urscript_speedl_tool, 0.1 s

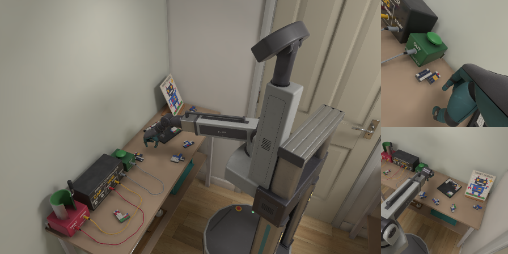R -238 1154 1278, -1 100 0, -99 -1 14, 21, tips 15 18 122, 15 73 123, 6 36 87, -8 31 78, -18 32 71. Base. Camera 1227, 0 62 79, 100 -1 0

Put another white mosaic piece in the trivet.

speedl(in_tool([0.242, 0.028, 0.004, 0.03, 0.02, -0.44]), a=5)
rq_move(216)
set_thumb([0.001, -0.064, 0.021])
set_index([-0.011, 0.076, 0.010])
set_middle([0.010, 0.011, 0.023])
set_ring([0.000, -0.001, 0.011])
set_little([-0.001, 0.000, 0.012])
set_base([0.000, 0.000, 0.00])
